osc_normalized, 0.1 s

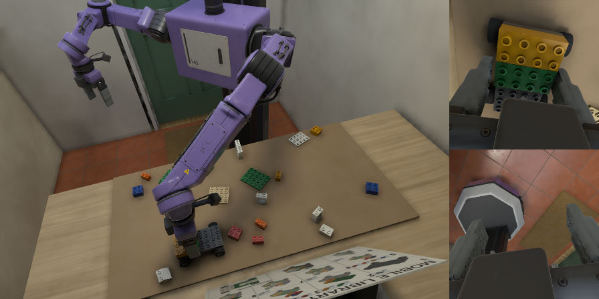R 400 -330 180, 0 0 -100, 0 -100 0, 94. L 640 274 60, 0 0 -100, -67 -74 0, 70. Base. Camera 845 597 754, -55 -44 -71, -54 83 -10

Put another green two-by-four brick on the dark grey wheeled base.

[0.000, 0.000, 0.000, 0.000, 0.000, 0.000, -1.00, -0.001, -0.005, 0.048, 0.000, 0.000, 0.000, -0.65, 0.000, 0.000, 0.000]
